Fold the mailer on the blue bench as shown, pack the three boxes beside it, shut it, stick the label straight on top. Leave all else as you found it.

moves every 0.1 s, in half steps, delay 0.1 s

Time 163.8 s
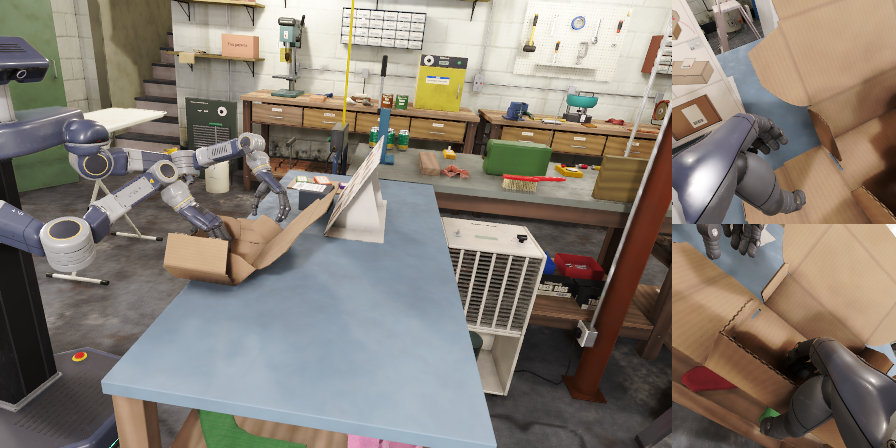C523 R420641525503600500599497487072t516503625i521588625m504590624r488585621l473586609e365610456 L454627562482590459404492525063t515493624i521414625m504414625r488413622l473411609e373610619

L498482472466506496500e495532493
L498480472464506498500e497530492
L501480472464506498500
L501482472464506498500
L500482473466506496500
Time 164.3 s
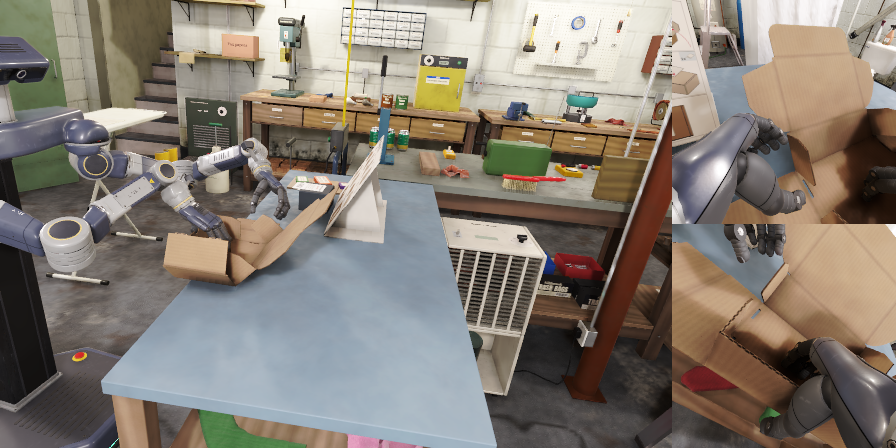C523 R420641525503600500599497487072t516503625i521588625m504590624r488585621l473586609e365610456 L454621553481572433405505532063t515493624i521414625m504414625r488413622l473411609e372620617

L499482475466506496500
L499486475464506498500
L497490473466506499500
L496492475466506499500
L494496476464506498500
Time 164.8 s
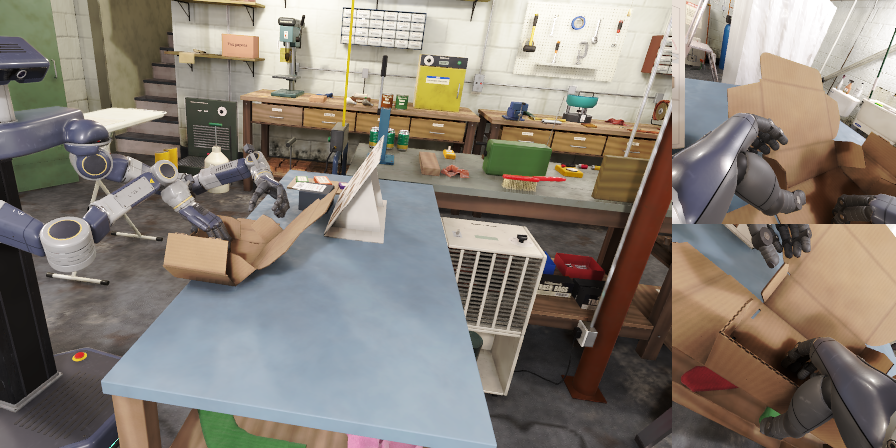C523 R420641525503600500599497487072t516503625i521588625m504590624r488585621l473586609e365610456 L454616546478546414408518534063t515493624i521414625m504414625r488413622l473411609e371631610

L493504478466506496500e491538471
L490510481467506498500e488538471
L487516488472504504500e486536477
L481516491479504508500
L470510497489502506500
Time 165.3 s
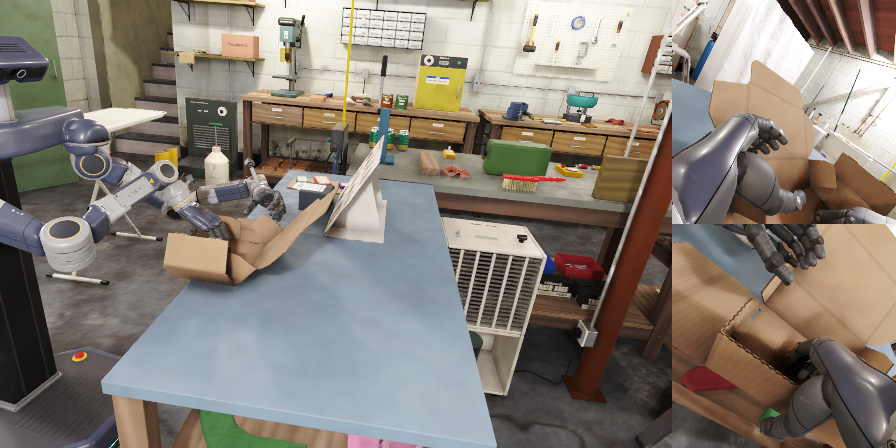C523 R420641525503600500599497487072t516503625i521588625m504590624r488585621l473586609e365610456 L451616540473517405409529531063t515493624i521414625m504414625r488413622l473411609e369641603

L460504502496500504500
L453504504
L449506506l497502501
L452508506502502504500l496503501
L459512504l495503501
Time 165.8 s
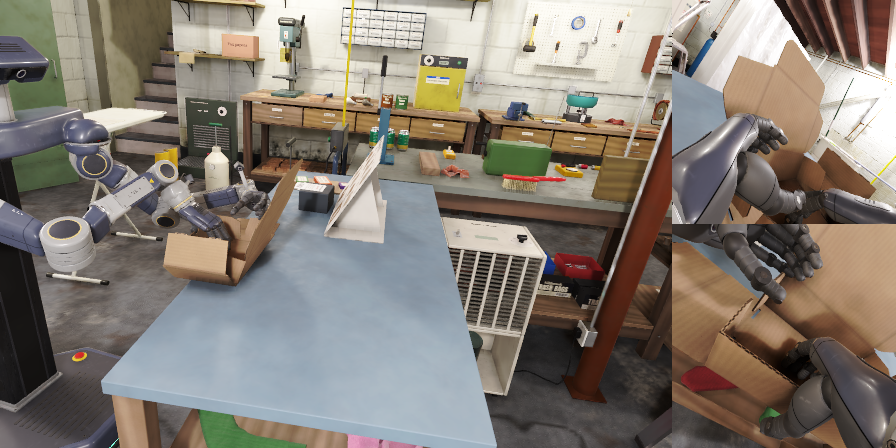C523 R420641525503600500599497487072t516503625i521588625m504590624r488585621l473586609e365610456 L440617541473511404409528530063t515493624i521414625m504414625r488413622l475409608e359649603

L472518502500500492500l495502501e473518500
L483522498499500480500l495502501
L491522492501500484500
L496520483500502494500l495504501
L496520480500502500500
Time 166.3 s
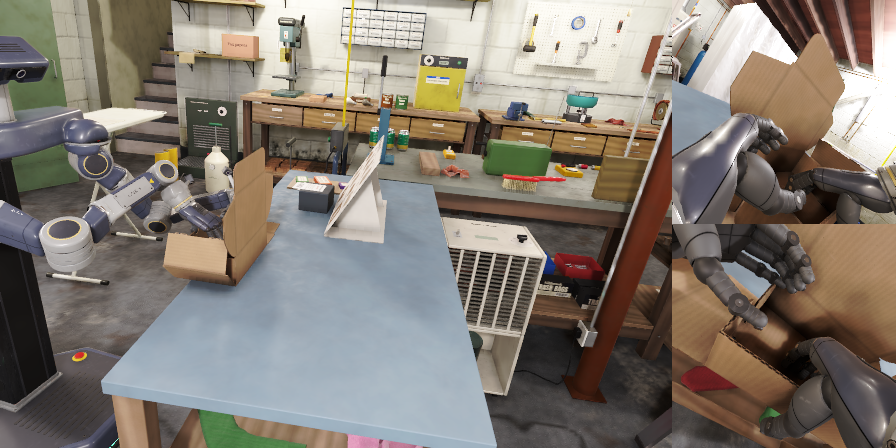C523 R420641525503600500599497487072t516503625i521588625m504590624r488585621l473586609e365610456 L434620542474513404412538529062t517492624i521414625m504414625r488413622l474409608e353654602

L498520482t496502500l494505501
R497520497
L500518492t493504500l494506502
Lt492505499l493506502
Ri500503501m500501502r500508500l499506499 Lt491505499
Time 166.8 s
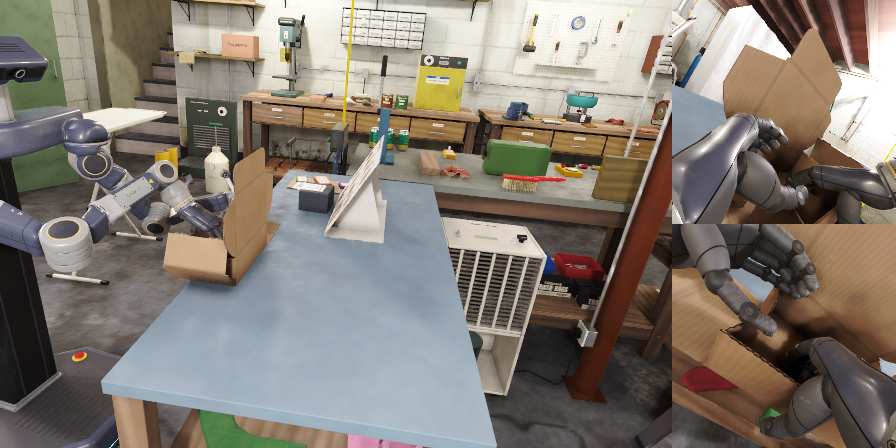C523 R420641525503600500599497487072t515503625i521589625m504590624r488585621l473586609e365610456 L433621540474513404413540529060t520490625i521414625m504414625r488413622l476410608e353655601

R497516497l500505499 Lt490506499l492507502
R493502499500500506500t500499499m500502501l500504499 Lt490507499
R490486499500500503500t500498500i500504500m500502501r500503500l500504499 Lt489507498l491507502
R487470502t500497500i500503500r500502500l500503499 Lt489507498
R489460503501500499500m500501500l500503499e504476501 Lt488508498l490506502
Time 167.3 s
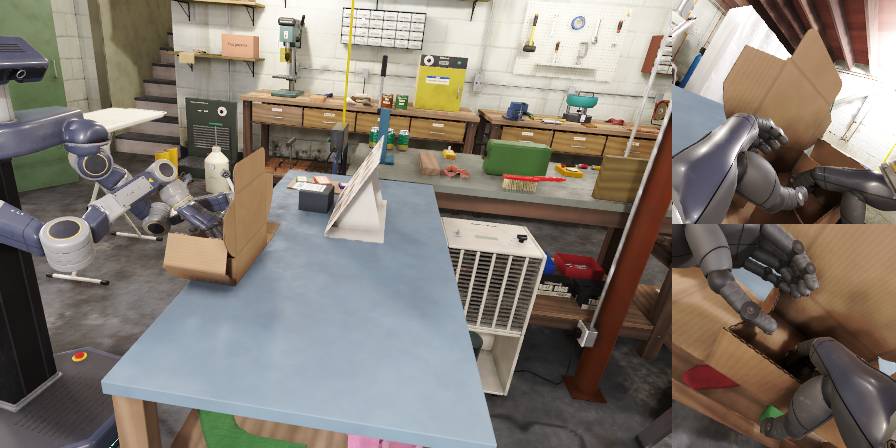C523 R419640525502600500599498487075t515502624i521592626m504593625r488593621l473592608e365610456 L433621540474513404413540529061t519490625i521414625m504414625r488413622l476411608e353655601

R492474503 Lt488509498l490506502
Lt487510498l489506502
Lt487510498l489506502
Lt487511498
Ll489506501
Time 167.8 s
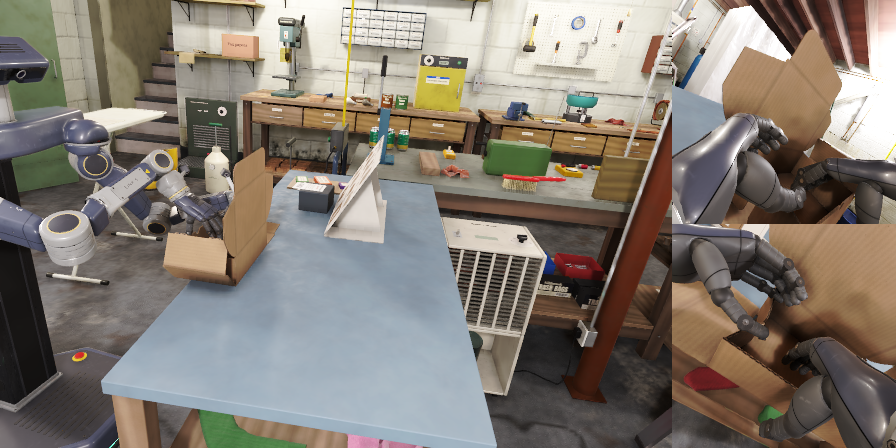C523 R417635525503600501599497487079t515500625i521594626m504594625r488594621l473595607e365607456 L433620540474514404413540529061t516490624i521414625m504414625r488413622l473412609e353655601

R498498496501498499500t500503500i500497500m500496500r500495500l500497501 Lt487511498l490505501
R493486481503492494500t500510500i500489500m500488500r500488500l500489502
R491470462504486490500t500510500m500488500r500488500 Lt487511497l491505501
R487458443506480487500t500510500i500490500m500488500r500488500l500487501 Lt496503499i500501500m500501500l497501500
R482450430509474484500t500509500i500489500m500489500r500490500l500494500e468506404 Lt499496500i500504501m500502500l499500500
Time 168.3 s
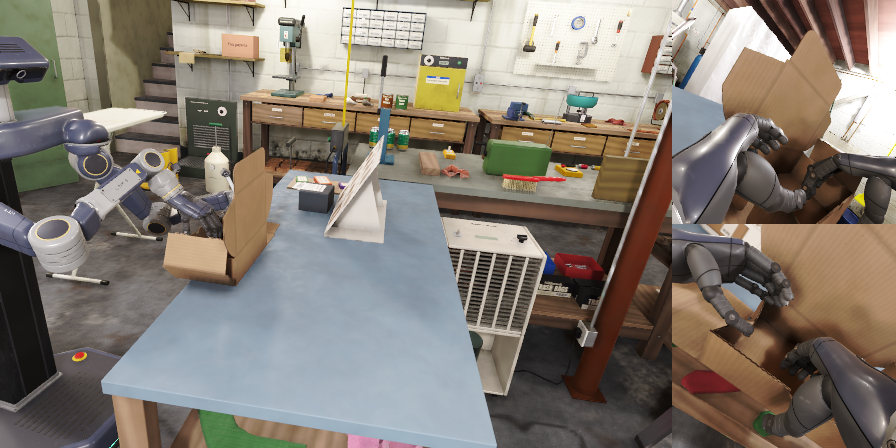C523 R416630520509600503600492495060t515509625i521584626m504583625r488583621l473585609e364607450 L433620540474514404413540529062t516491625i521414625m504414625r488413622l473412609e353655601

R479448428509470481500t500509500i500490500m500495500r500495500l500495500 Lt499491499i499507500m500503499l499499500
R479448428510470480500t500508500i500495500m500496500r500496500l500496500 Li499505500m500502500
R480452429509472481500t500503500i500497500m500498500 Lt496497499i500501500r499501500
R483454429509472481500t500500499m500499500e436526421 Lt496502500i500497500m500499500
R483458429510472482500t500504499i500496499m500498500 Lt497505500i500496500
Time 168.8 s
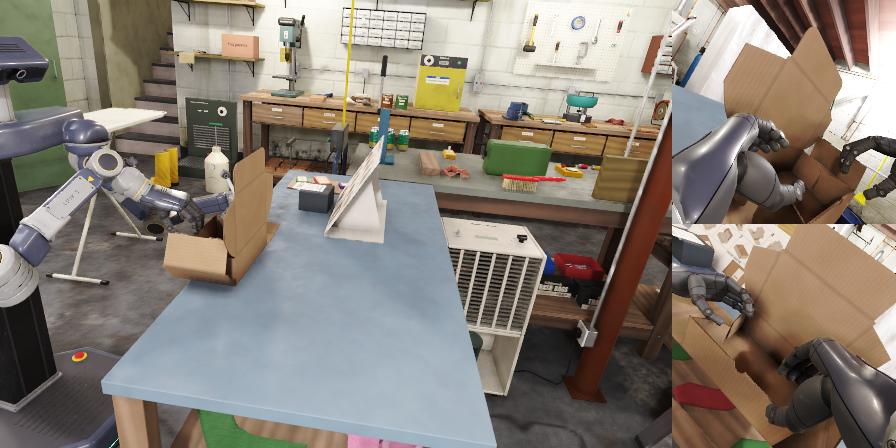C523 R411616500524596516594473521040t515519625i521574626m504574625r488574621l473576609e351612424 L433621540474514404413540529049t519483624i521420625m504416625r489412622l478408608e353655601

R483462426510472482500t499502500i500500499m500499500 Lt497506500m500498500
R483468423509472481500i500501500 Lt497506500i500498500
R484476422509472481500 Lt496506500i500498500
R487490424509472481500m500501500 Lt496506500
R493504430509470481500
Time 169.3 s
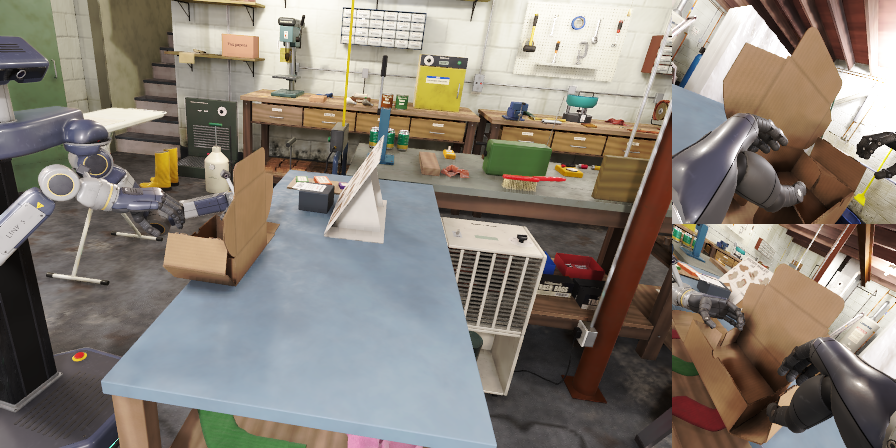C523 R407607480534588533579454541038t515520625i521574625m504573625r488574621l473576609e331624409 L433621540474513404413540529055t519485624i521415625m504415625r489412621l478408608e353655601

R497522441509470481500e449558506 Lt496506500
R500536452509472481500
R504548463507472480500
R507556474507472480500
R510564482509472481500
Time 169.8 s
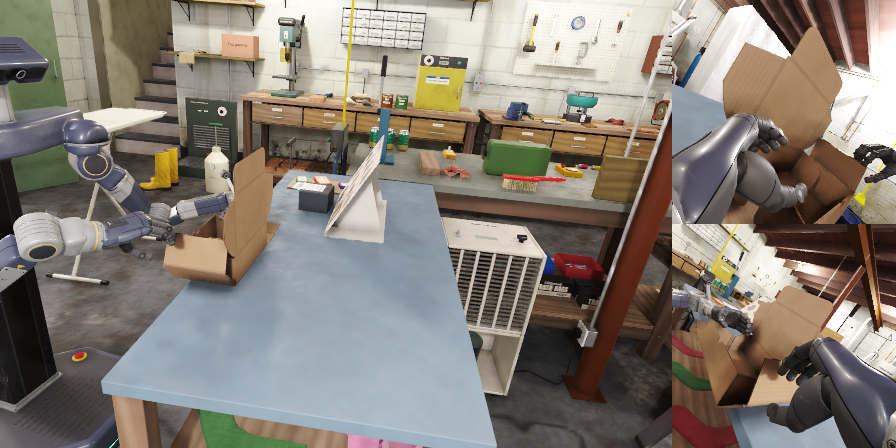C523 R407615466539577550555437554038t515520625i521574626m504574625r488574621l473576609e318641412 L433621539474513404413539529057t520487625i521415625m504415625r488412621l478408608e353655601

R512564489508472483500
R510550504505478486500 Lm500499500
R508532521504486490500
R509512532505488494500
R511494539507486495500e523492507 Lt495505500
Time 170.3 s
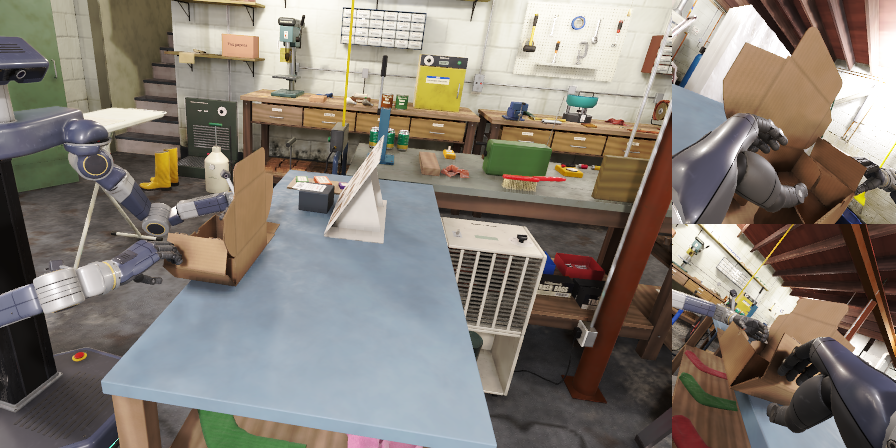C523 R410628468537568563535427559038t515520625i521574626m504574625r488574621l473576609e318650421 L433621539474513404413539529057t520487625i521415625m504414625r488412621l478408608e353655601

R512488543507484495500e529486504
R512488543505484497500
R513490546504484498500
R514492547500486500500
R513498546496488502500
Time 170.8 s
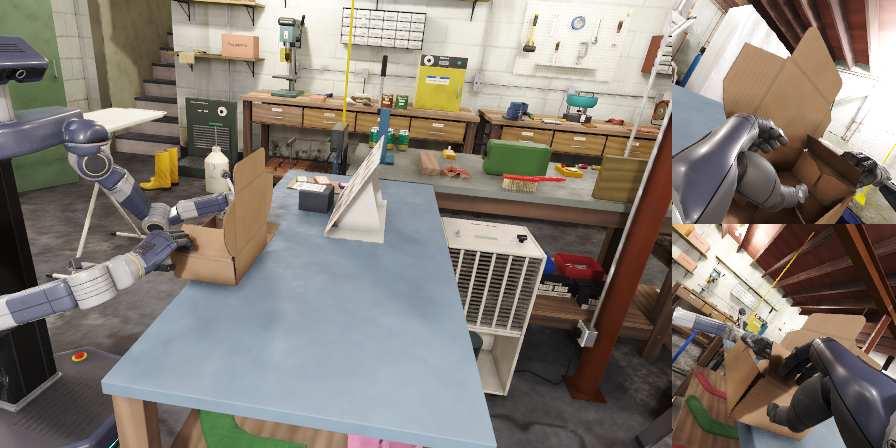C523 R413624479528563572523423559038t515520625i521573625m504574625r488574621l473576609e326647423 L433621539474513404413539529058t520488625i521415625m504414625r488412621l478408608e353655601

R511502542493490502500
R507508531489492503500
R507510519485492505500i501500500
R505512512482494508500
R503514511481496510500t501500500
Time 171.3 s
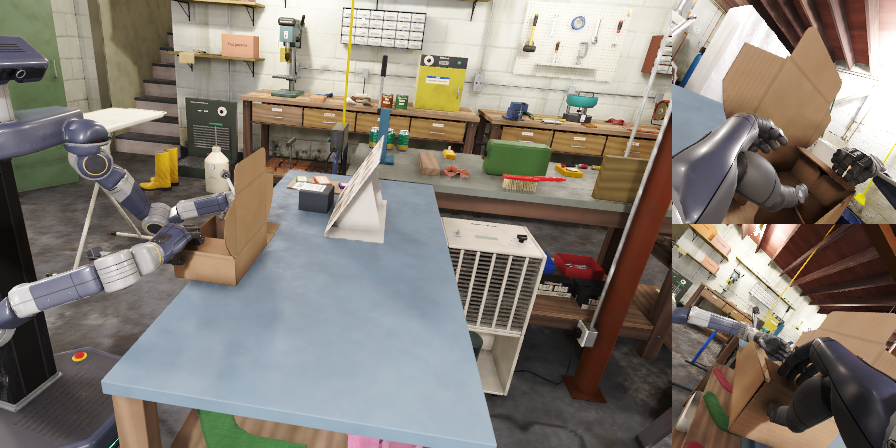C523 R415626487520571568520430568038t515521625i521573625m504574625r488574621l473576609e334641425 L433621539474513404413539529058t520488625i521415625m504414625r488412621l477408608e353655601

R502512510482496511500m500499501
R502510507486498509500e514474491
R502508507492500503500t501499500m500498500 Li500499500
R500504503496500502500i499500500
hold
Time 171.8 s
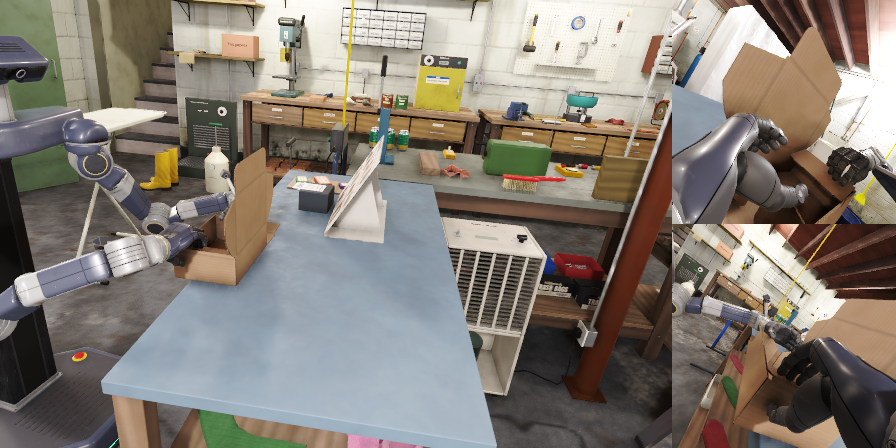C523 R415627488514580559523440576038t515520624i522573625m504574626r488574621l473576609e338635422 L433621540474513404413539529058t520488625i521414625m504414625r488412621l477408608e353655601

hold
hold
R499506504493500505500
R497506506487498512500
R499508507480498517500
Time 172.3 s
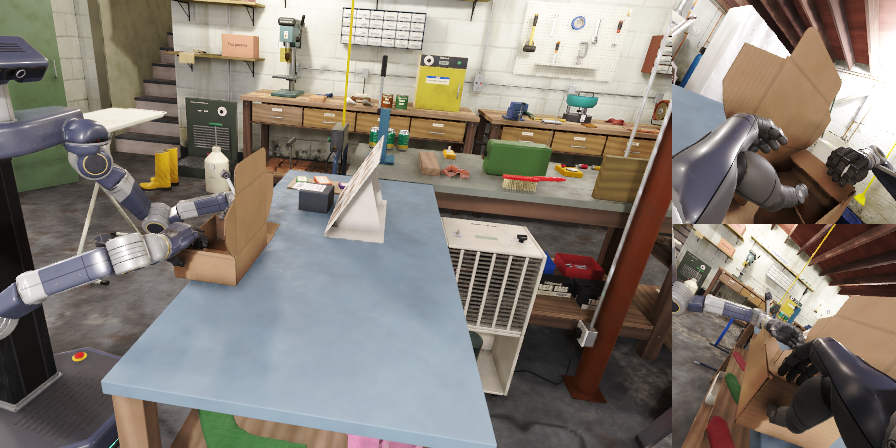C523 R415628489511582556524443579039t515520624i521573625m504573625r488574621l473576609e339634422 L433621540474513404413539529058t520488625i521414625m504414625r488412621l478408608e353655601

R499510510476498521500
R499508510473496524500
R499508510475496526500
R501510511475496526500t501501500
R501512511475494526500m500499500
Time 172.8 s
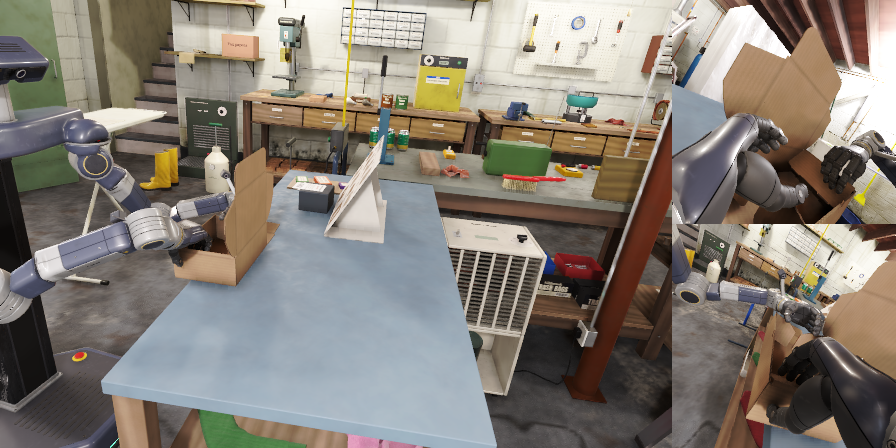C523 R415630490491593537531468590039t515519624i521573625m504573625r488574621l473576609e347622423 L433621540474513404413539529058t520488625i521414625m504414625r488412621l478408608e353655601

R501514511477494525500
R500518508479496524500t501502499
R500520506483496522500
R500522503488496519500t501503499r499500501
R503524497494498513500t501504500m500501500
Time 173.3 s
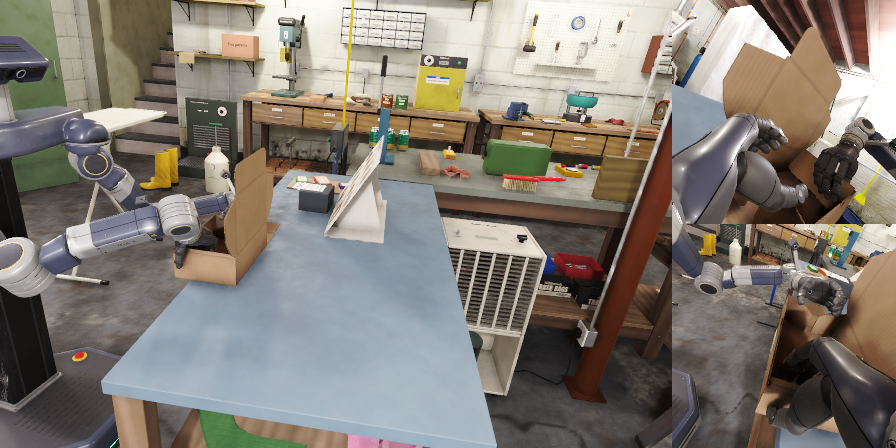C523 R414633492469593518530492595039t515519624i521573625m504572625r488574621l473576609e356611431 L433621540474513404413540529058t520488625i521414625m504414625r488412621l478408608e353655601

R503522494498500509500t500503500i500498500m500499500l499493500
R501514496t500507500i500496500m500498500r500498499
Rt500507499i500495499
Rt499504500i500498500l500499500
Ri500499500m500498500l500499500
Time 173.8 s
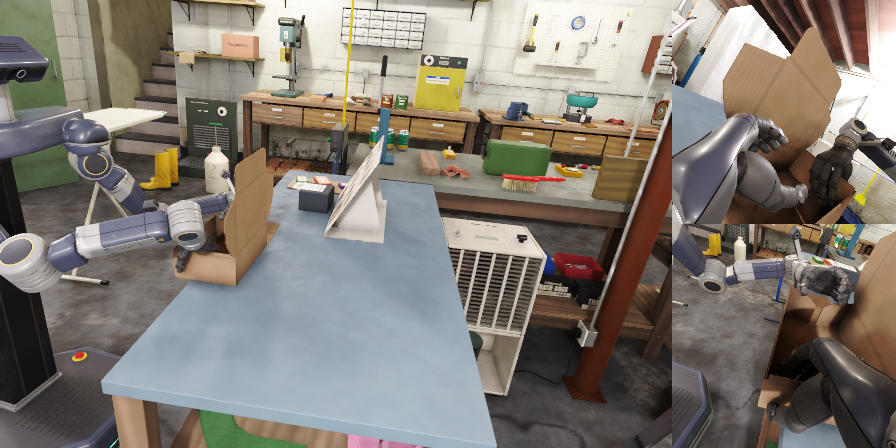C523 R415636491464592516530495595033t516522624i521569625m504571625r487573621l472571609e358610435 L433621540474513404413540529058t520488625i521414625m504414625r488412621l478408608e353655601

Rt499502500m500499500
Rt500512498i500495499m500497499r500499500
R500502497t501524493i500489497m500494498r500498500
Rt503535488i500484495m500491497r501496500l500498500e498496496
R500500497t502532488l500497500
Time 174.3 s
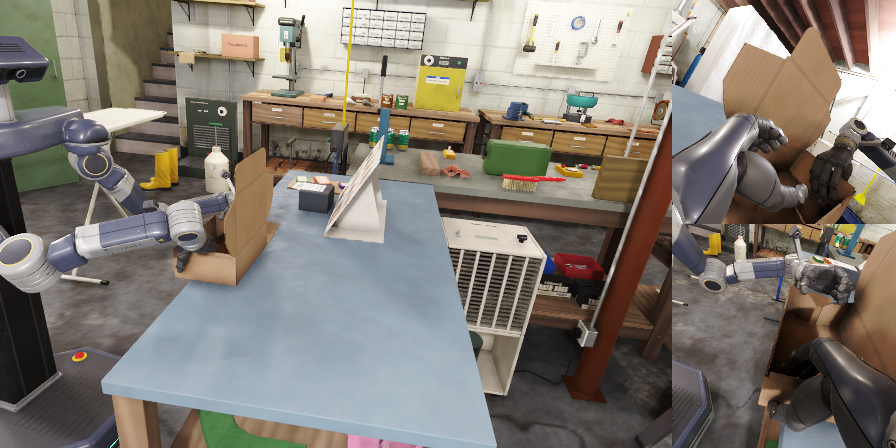C523 R415637490464592515530496595023t517527623i521562624m504567624r487571621l472571609e358610434 L433621540474513404413540529059t520488625i521414625m504414625r488412621l478408608e353655601

R500498500t502530488i499488496m500491498r500496500
R501498501i499488496m500491498r500497499l500498500
R501498499t501529488i499487496r500497499l500498500
R500498497t501530487i500487495m501491497r500497500
R500498497t501531487i500486495m501491497r500498500l500498500
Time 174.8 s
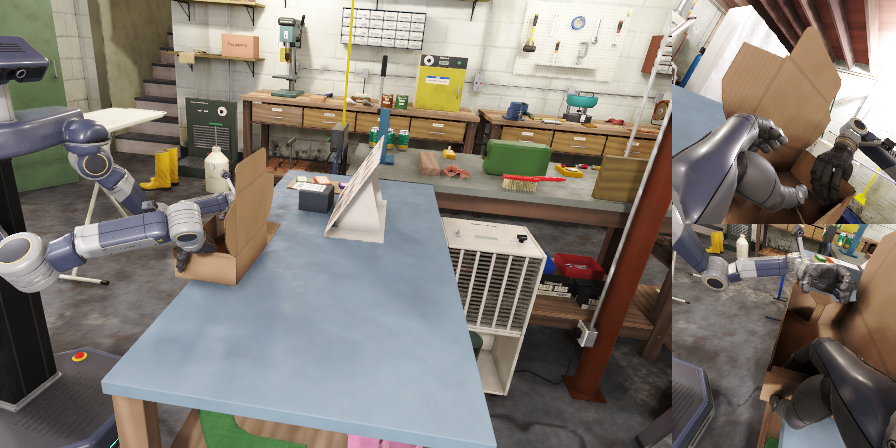C523 R414637489464592514529496596013t517532623i520558623m503562624r488566620l472567609e358610434 L433621540474513404413540529059t520488625i521414625m504414625r488412621l478408608e353655601

R501498496m501490497r500498500l500498500
R500496494r500497500
R500494494i500485494l501498500
R501492493m500490495l501497499
R500490492r500496499
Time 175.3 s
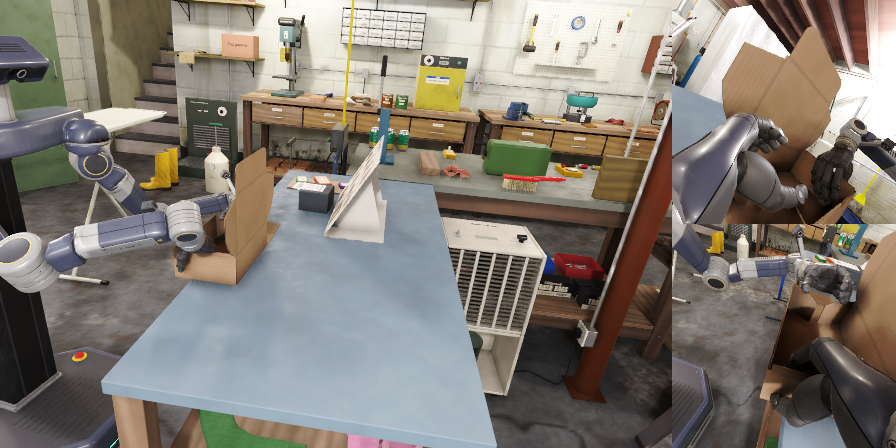C523 R414637489464592514528496596011t517534623i521558624m504561625r488564621l472566609e358610433 L433621540474513404413540529059t520488625i521414625m504414625r488412621l478408608e353655601

hold
R500494494
R501496496
R501500499
R500502500
R501502501
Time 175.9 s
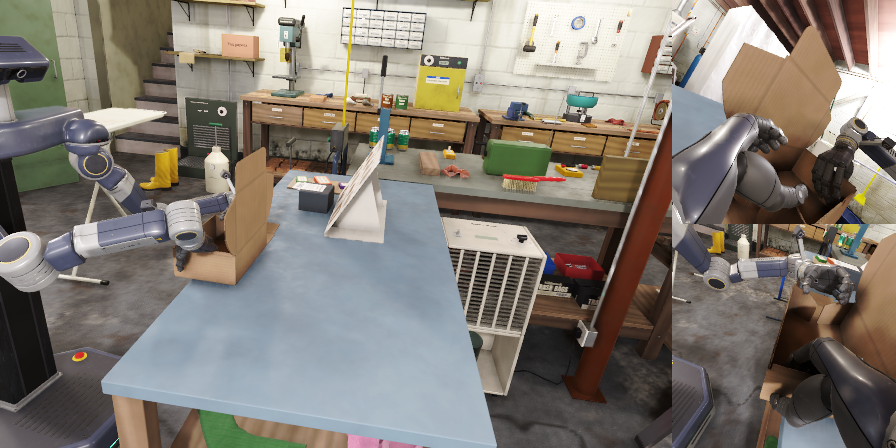C523 R414636488464592514528496596011t517533623i522557624m503561625r487563621l472565609e358609433 L433621540474513404413540529059t520488625i521414625m504414625r488412621l478408608e353655601

hold
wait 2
R500496500
R501496499t500529487m501491496r501496499l500499500
R501494496
R500492494
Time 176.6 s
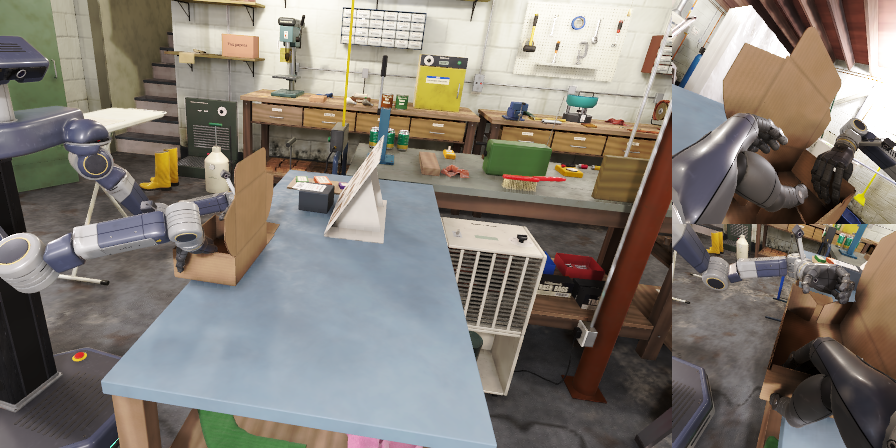C523 R414637488464592514529496596011t517533623i522557624m504560625r488563621l472565609e357610433 L433621540474513404413540529059t520488625i521414625m504414625r488412621l478408608e353655600

R498492493
R500492492
R500496494
R500500497
R500502500
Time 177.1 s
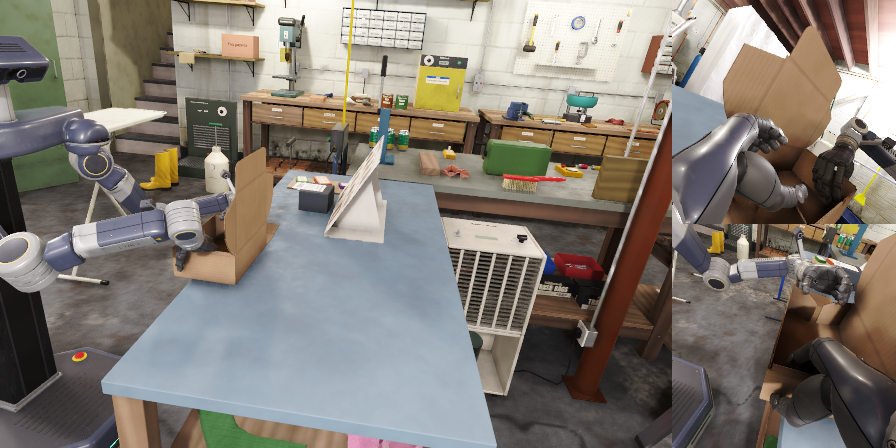C523 R414636488464592514528496596011t517533623i522557624m504560625r488563621l472565609e357609433 L433621540474513404413540529058t520488625i521414625m504414625r489412621l478408608e353655601

R500502503
R502502504
hold
R502500504
Rt499529487i498487494l501499500
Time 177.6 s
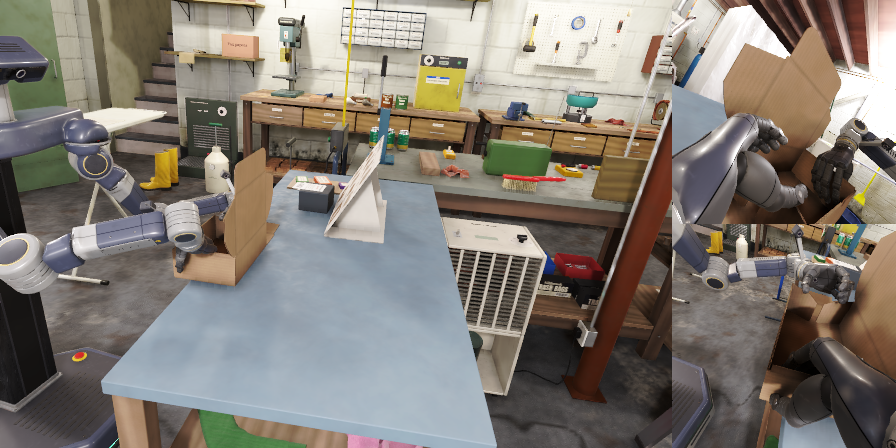C523 R414637488464592515529496596011t517533623i522557624m504560625r488563621l472565609e357610433 L433621539474513404413540529058t519488625i521414625m504414625r488412621l478408608e353655600

hold
hold
R502504504r500496498
R502510504
R502516504 L500514497
R502524504r500497499
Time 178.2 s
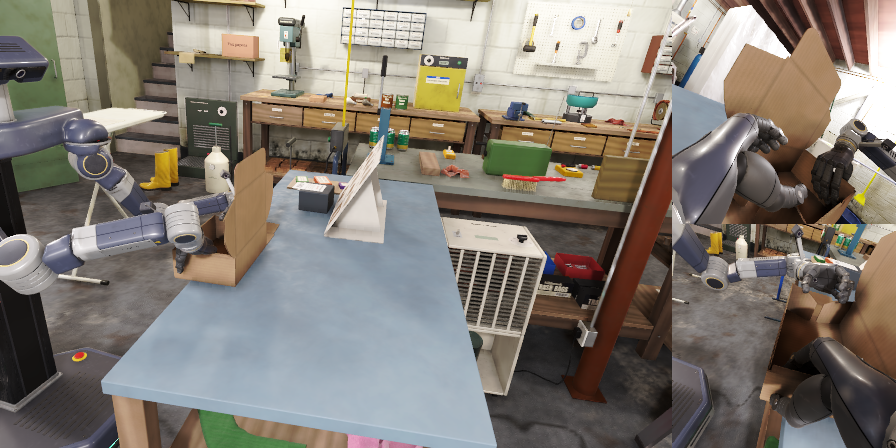C523 R414637488465592515529496596010t517533623i520556624m504560624r488562621l473565609e357610433 L433621539474513404413540529058t519488625i521414625m504414625r488412621l478408608e353655600

R502530504t499529487i500488495
R502536504t502531486m501494497r500498500l500499500
R502538504
R502540504
Rr500498500l501499500
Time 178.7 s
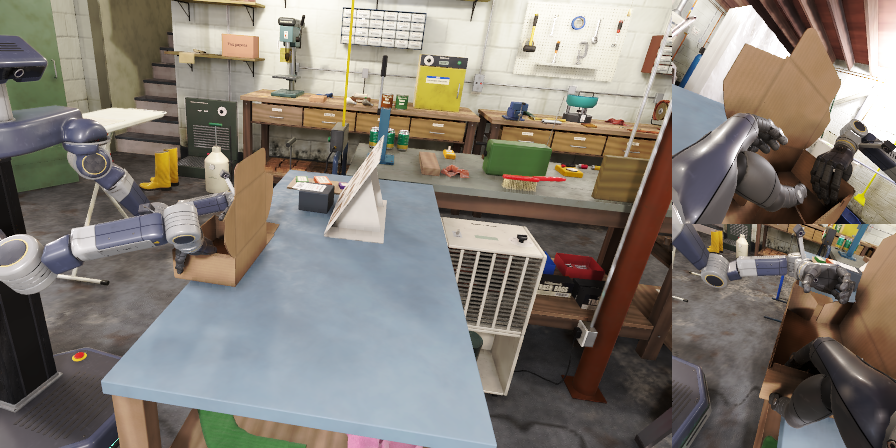C523 R414638488467593515528495596009t519533623i521555623m504558624r488561620l472563609e357611433 L433621539474513404413540529058t519487625i521414625m504414625r488412621l477408608e353655600

hold
Rl501499500
Rr500498499
Rt500527488i499491496
Rt499524491i499493497m500497499r500499500
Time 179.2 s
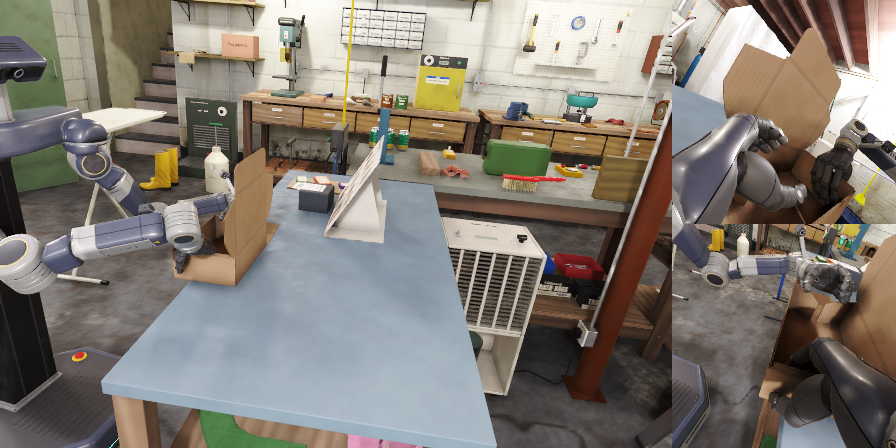C523 R414638488467593514528495596008t519533622i520555623m505558623r488560620l472562609e357611433 L433621539474513404413540529058t519487625i521414625m504414625r488412621l477408608e353655600

Rt499521492i500495498m500498499
Rt498519493i500496498
Rt498518494m500499499
R500536506t498517495i500497499
Rt498516495
R500536506i500498500
Rt498516495m500499500
R500536506t498515496
hold
Rt498519494i499496498
R499530504t500530488i499491496m500495498r500498499l500499500
R499522501t500531487i499490496
R499512501t500531487i500490496
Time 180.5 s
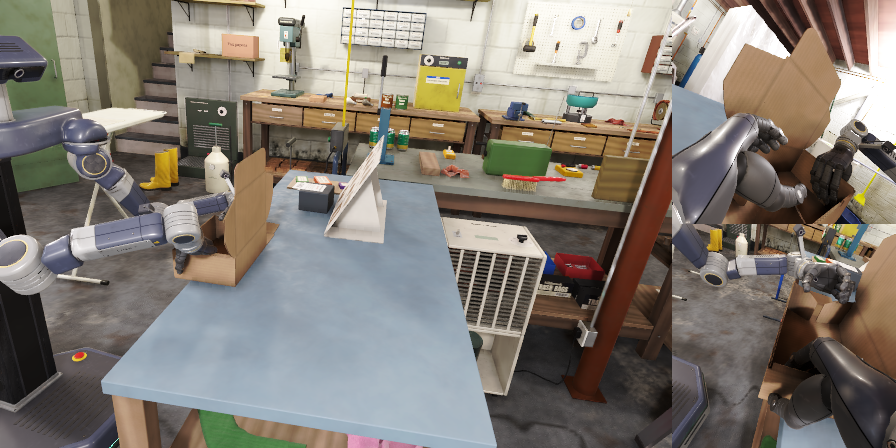C523 R415638488467593514528495596009t519532623i520555623m505557623r488560621l472562609e357611433 L433621539474513404413540529058t519487625i521414625m504414625r488412621l477408608e353655600

R499502499l501499500e498500496
R499496499l501498500e498494493
R499490499i499489495m500495497e500498497 L500514497502500504500
Rr500497499e499502499
Rl501497499
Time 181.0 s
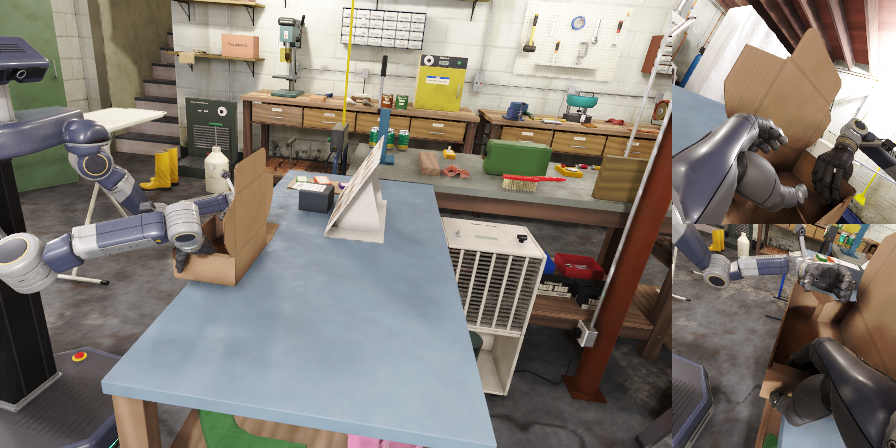C523 R414637487465593513528497596007t518535623i521555624m505558624r488560621l472561609e357610433 L433621540474513404413540529059t519488625i521414625m504414625r488412621l478408608e353655601

hold
hold
hold
R501500499t502528486
R501506499
R501512499
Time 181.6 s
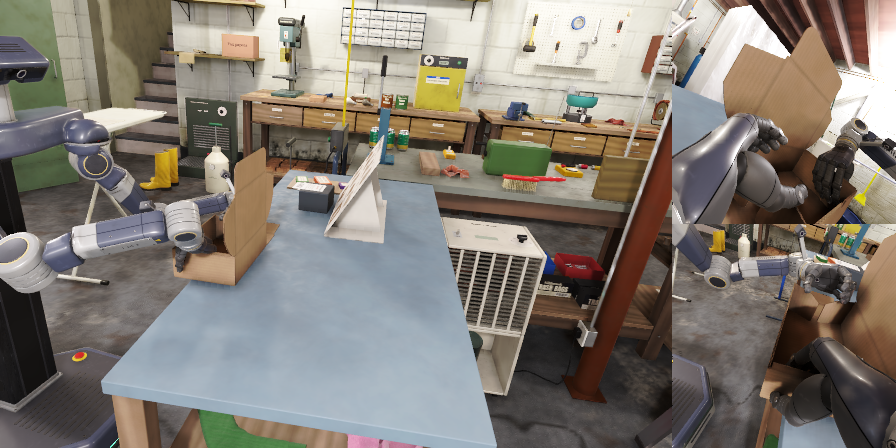C523 R414637488465593513528497596006t518535623i520555623m504557624r488559621l471561609e357609433 L433621540474513404413540529059t519488625i521414625m504414625r488412621l478408608e353655601

R501514499
R501520499t502528487
R501526499
R501532499
R501534499t500528487i500490495m500496498
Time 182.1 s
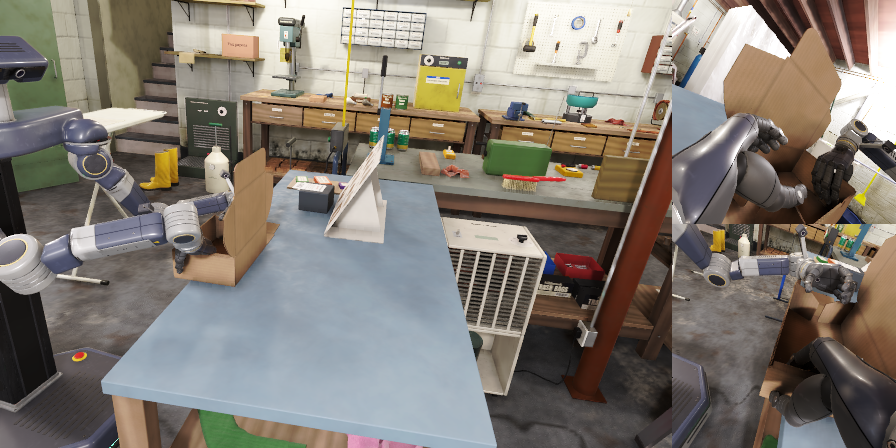C523 R414638488467593514527495596005t519535622i520554623m504557623r488559620l471560609e357610433 L433621539474513404413540529058t519488625i521414625m504414625r488412621l477408608e353655600

R501536499
R501538499
hold
Rr500499500
hold
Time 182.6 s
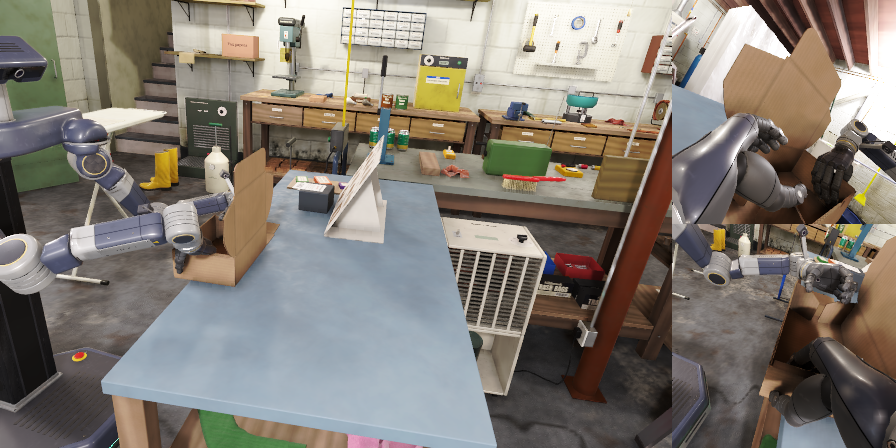C523 R414638487467594514527495596005t520536622i520554623m504556623r488558620l472560609e357610433 L433621539474513404413540529058t519487625i521414625m504414625r488412621l477408608e353655600

hold
Rt499525489i500492497m500498499
R501538501t499522490i500494497
Rt499521492i500495498m500499500
R502538504t498520492
Rt498520493i500496498l501500500
Rt498519493
hold
Ri500497499
Rt498519494
hold
Rt498517494m500501500
R502538504t497515495i499499499r500500501
R500538506t497514496i499499500
R500538506t497513496
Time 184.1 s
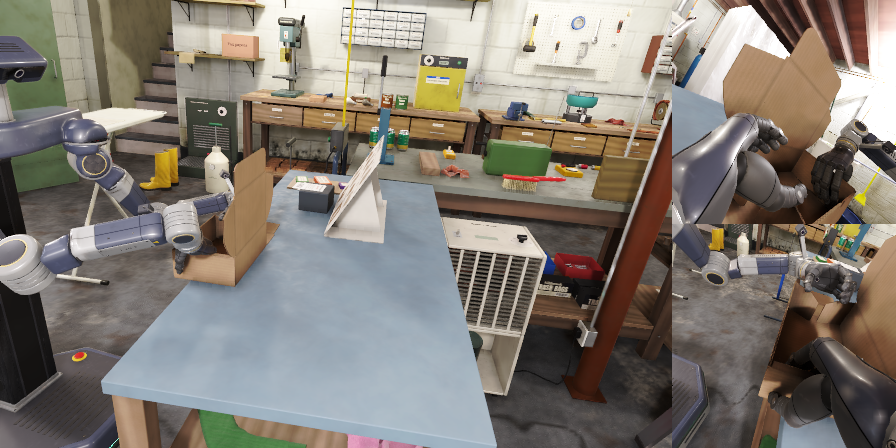C523 R414638488468594514528495596008t520533623i521554622m504557623r488558621l472560609e357611433 L433621539474514404413540529058t519487625i521414625m504414625r488412621l477408608e353655600

R500536508i500500501r500499500
Rt497513497m500501501
R500536508t497513497
hold
Rr500499500
Rt497514497
hold
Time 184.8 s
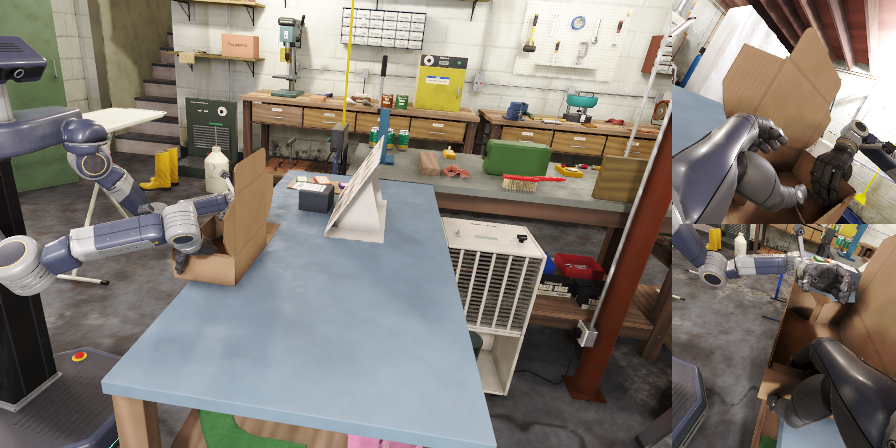C523 R415638488468594515529495596011t520531623i520554623m504558624r488557621l472559609e357611433 L433621539474514404413540529059t519488625i521414625m504414625r488412621l477408608e353655600

Rt497513497i500501500l500501500
R499536507t496509497i500504500m500503500r500502500l500503500
Rt496502499i500509501m500506501r500505500l500507501
Rt495497500i501511502m500509501r500510500l500509500
Rt495497501i501509502
Rt495499501r500506500
R497530500i500502500l501502500
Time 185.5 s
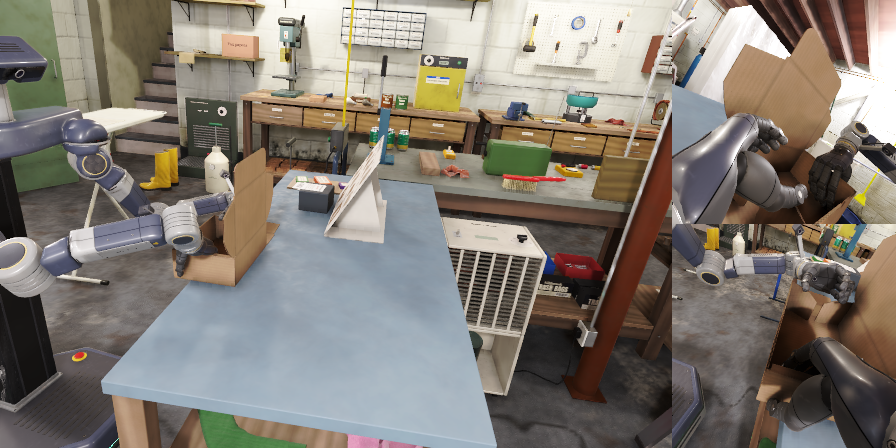C523 R415639489469594516530494595026t517525624i521565625m504566625r488566621l472568609e356612432 L433621540474513404413540529059t519488625i521414625m504414625r488412621l477408608e353655601

hold
Rt498503499
R497530500t498504499
hold
Rt499505499
